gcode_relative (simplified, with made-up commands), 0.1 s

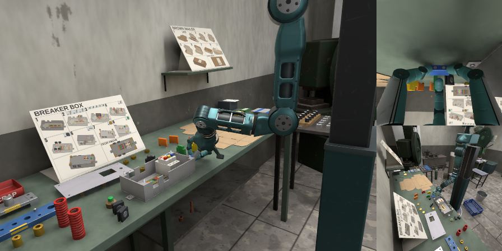R 436 12 22, 64 -9 -77, 50 80 32, 29, tips 0 -25 151, 22 13 152, -14 8 149. Base. Camera -150 811 433, 58 -77 -27, -81 -59 -6

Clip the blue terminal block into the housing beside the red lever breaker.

G91 G1 X0.0 Y0.0 Z0.0 A0.0 B0.0 C0.0 S15.9
M100 (index) -2.1 -1.5 -0.2
M100 (middle) 0.8 -1.2 0.1
